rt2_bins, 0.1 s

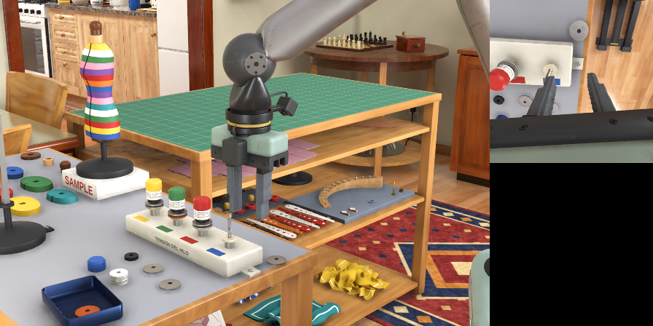R 479 148 105, 1 0 -100, -93 37 -1, 40. Base. Camera 207 1084 465, 27 -92 -29, -96 -28 0

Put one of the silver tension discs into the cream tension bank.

0 121 120 117 128 128 121 156 128 128 128
